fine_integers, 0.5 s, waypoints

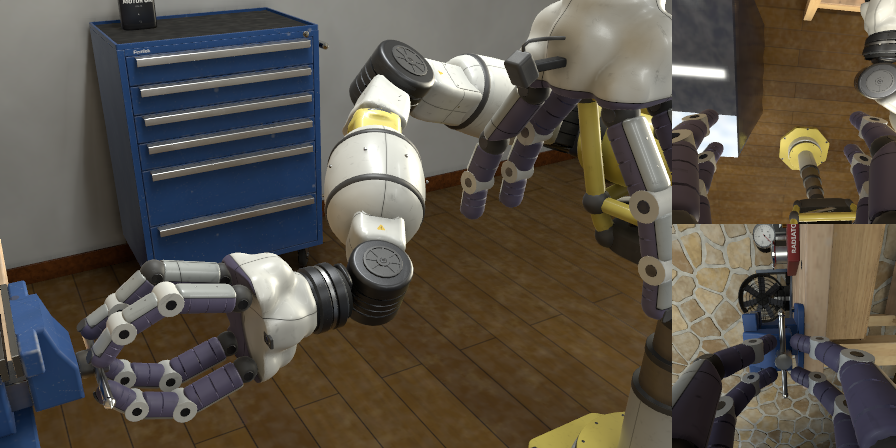R 1157 -71 925, 99 -12 1, 1 2 -100, 19, tips 29 -23 234, 29 22 235, -29 23 234, -29 -23 234. L 753 201 1068, 0 0 -100, -5 -100 0, 202, tips 29 117 235, 29 -117 235, -29 -117 235, -29 117 235. Camera 1292 567 1378, -51 -74 -44, -82 57 -1
115708,-7130,92533,-11282,13003,-12861,1929,2949,-2262,23430,2948,2227,23465,-2948,2334,23431,-2948,-2330,23417,75296,20101,106792,-31399,858,8,20170,2948,11679,23457,2948,-11666,23460,-2948,-11668,23459,-2948,11679,23454

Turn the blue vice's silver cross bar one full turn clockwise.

116348,-7073,92522,-11363,13019,-12869,384,2949,-1502,23429,2948,1311,23470,-2948,1606,23432,-2948,-1603,23419,75296,20103,106812,-31408,860,0,20170,2948,11678,23457,2948,-11666,23460,-2948,-11668,23459,-2948,11679,23454
